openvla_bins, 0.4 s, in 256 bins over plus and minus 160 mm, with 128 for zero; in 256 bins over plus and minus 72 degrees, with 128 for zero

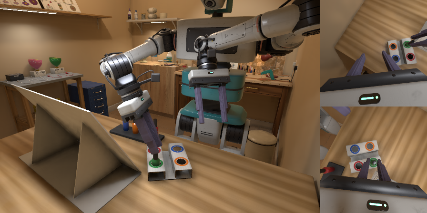R -13 122 577, 39 90 22, -26 33 -91, 28. L 174 42 620, 7 99 -15, -100 6 -8, 66. Camera 413, 0 -94 -35

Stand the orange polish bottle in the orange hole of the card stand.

106 90 173 128 108 121 64 128 128 128 128 128 128 131
